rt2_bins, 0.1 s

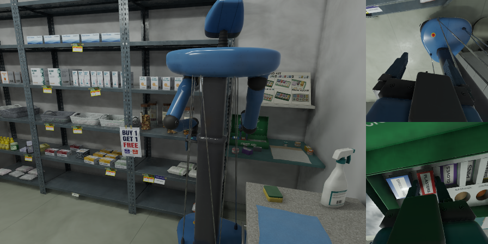R 563 -114 42, 11 1 -99, 13 -99 0, 43. L 130 210 17, 0 0 -100, -17 -98 0, 94. Base. Camera -1279 -303 594, 90 38 -23, 40 -92 2

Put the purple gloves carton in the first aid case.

0 128 128 133 128 128 128 139 128 128 128 128 128 128 0 128 128 128
